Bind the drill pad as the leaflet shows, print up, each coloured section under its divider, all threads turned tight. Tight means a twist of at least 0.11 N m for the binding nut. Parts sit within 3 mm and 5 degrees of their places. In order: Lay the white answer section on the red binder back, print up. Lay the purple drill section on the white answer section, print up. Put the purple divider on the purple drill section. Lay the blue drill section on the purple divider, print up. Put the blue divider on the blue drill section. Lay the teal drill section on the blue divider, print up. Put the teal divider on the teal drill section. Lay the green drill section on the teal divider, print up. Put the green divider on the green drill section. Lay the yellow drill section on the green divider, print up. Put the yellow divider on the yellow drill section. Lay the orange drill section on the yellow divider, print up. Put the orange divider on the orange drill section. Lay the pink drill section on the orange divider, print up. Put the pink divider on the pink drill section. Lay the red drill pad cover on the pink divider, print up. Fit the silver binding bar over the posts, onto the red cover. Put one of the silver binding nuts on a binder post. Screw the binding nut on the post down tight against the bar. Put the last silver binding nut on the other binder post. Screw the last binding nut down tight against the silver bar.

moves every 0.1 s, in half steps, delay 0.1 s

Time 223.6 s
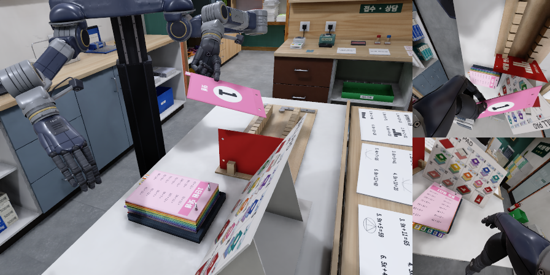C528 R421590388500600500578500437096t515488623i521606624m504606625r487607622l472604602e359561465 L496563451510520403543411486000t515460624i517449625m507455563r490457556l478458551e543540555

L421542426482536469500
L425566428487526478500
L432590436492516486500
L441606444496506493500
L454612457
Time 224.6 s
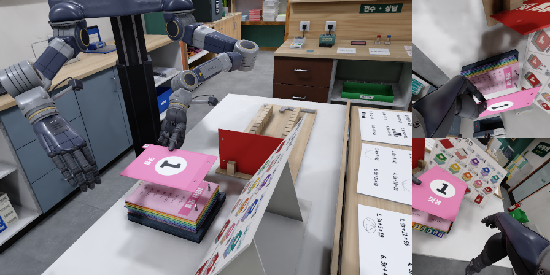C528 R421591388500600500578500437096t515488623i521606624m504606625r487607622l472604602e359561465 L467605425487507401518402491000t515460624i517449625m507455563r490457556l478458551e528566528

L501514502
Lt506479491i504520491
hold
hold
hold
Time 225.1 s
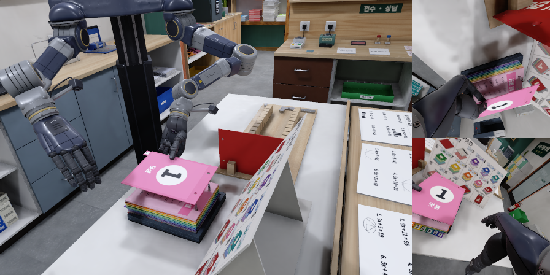C528 R421591388500600500578500437096t515488623i521606624m504606625r487607622l472604602e359561465 L467608425487507401518402491000t515460624i517449625m507455563r490457556l478458551e528567529

L502500503
L504500502
hold
L501498502
hold
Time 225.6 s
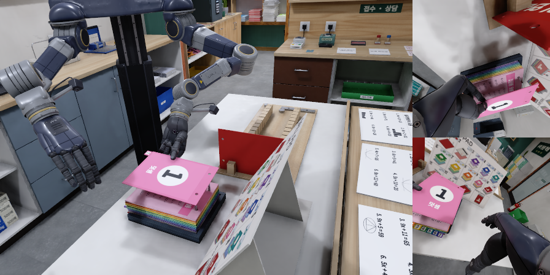C528 R421591388500600500578500437096t515488623i521606624m504606625r487607622l472604602e359561465 L468609425487507401518402491000t515460624i517449625m507455563r490457556l478458551e528567529

hold
L499498503
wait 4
L499504503
L499510503497502499500
L499516503496504500500
L498522504
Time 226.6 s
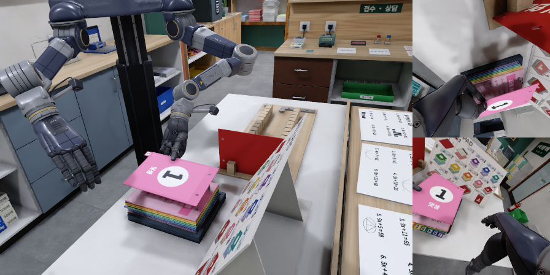C528 R421591388500600500578500437096t515488623i521606624m504606625r487607622l472604602e359561465 L468610425486506401518402492000t515460624i517449625m507455563r490457556l478458551e528569530

L498524504498502501500
L498520504
L499512503
L500508500
L500508500499500503500
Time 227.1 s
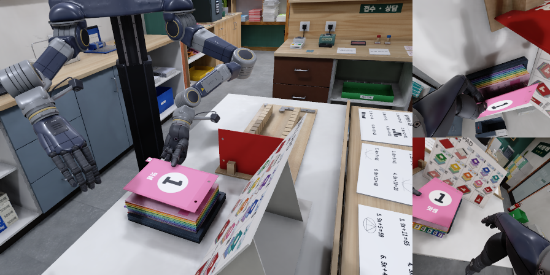C528 R421591388500600500578500437096t515488623i521606624m504606625r487607622l472604602e359561465 L468615426485505401519402493000t515460624i517449625m507455563r490457556l478458551e527572531

L499508503501500506500
L499508503503500510500
L501504502504500511500
L501502502503500510500
L501500502502500508500
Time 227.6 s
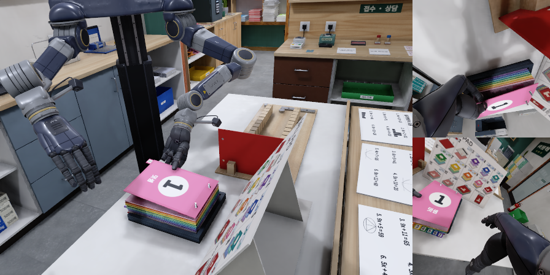C528 R421591388500600500578500437096t515488623i521606624m504606625r487607622l472604602e359561465 L468617425484506401526404490000t515460624i517449625m507455563r490457556l478458551e527571531

hold
L501498502
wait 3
Lt503489496i502510496
L499500503t501500500i500501500
Lt500502500i500499500
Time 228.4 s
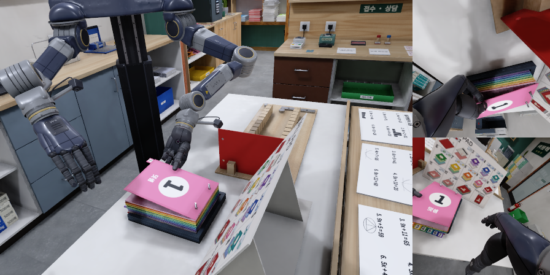C528 R421591388500600500578500437096t515488623i521606624m504606625r487607622l472604602e359561465 L468618425484506401528405489000t515461624i517448626m507455563r490457556l478458551e528570531

Lt500503500i499498500
Lt500503500i499497500
Lt500504500i498488501m500501503r500501502l500501501
Lt501504500i498485500m500500506r501503503l501503503
Lt500502500i499491499m500500506r500502506l500501504
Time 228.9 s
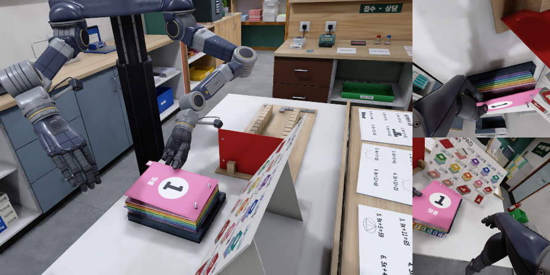C528 R421591388500600500578500437096t515488623i521606624m504606625r487607622l472604602e359561465 L468618425484506401528405490002t515467624i516443626m507456566r490459558l478460552e528570531

Li499496499m499501507r500501504l500501503
Lt500499500i499495501m500501504r500500503l501500506
L497504502m500501503r500500502
L497506506i499494501m500500502r500500502
L493506516i499493502r500500502l500500501
